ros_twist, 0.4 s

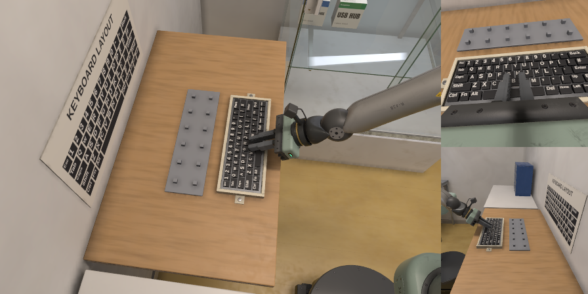R 489 -346 883, 83 0 -56, 0 -100 0, 15. Base. Camera 514 108 1652, 7 -49 -87, -99 -13 -1

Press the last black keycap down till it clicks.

twist: {linear: {x: 0.000, y: -0.002, z: -0.005}, angular: {x: 0.00, y: 0.00, z: 0.00}}
gripper: {position: 0.030}
cmd_vel: {linear: {x: 0.000, y: 0.000}, angular: {z: 0.000}}
